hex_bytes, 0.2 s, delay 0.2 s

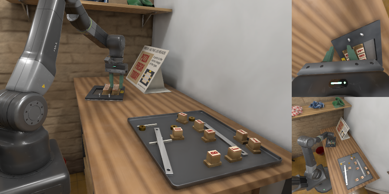R -145 282 1054, 0 100 0, -96 0 28, 43. Base. Camera 365, 1 31 95, 100 -5 0

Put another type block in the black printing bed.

82A6128087ED800B5B9C3800800800
